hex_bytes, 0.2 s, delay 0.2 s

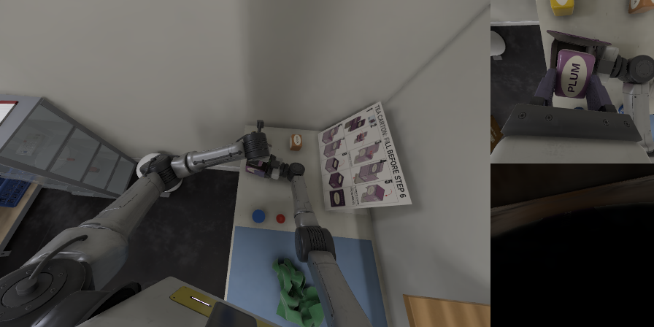R 70 733 320, -94 12 31, -31 0 -95, 85. L 52 598 301, 10 94 32, 95 0 -31, 52. Head 20 66. Camera 779, 0 92 40, 100 0 0

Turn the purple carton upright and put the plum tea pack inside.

8008008018008008002007F87F98F77E88067F87A8800800
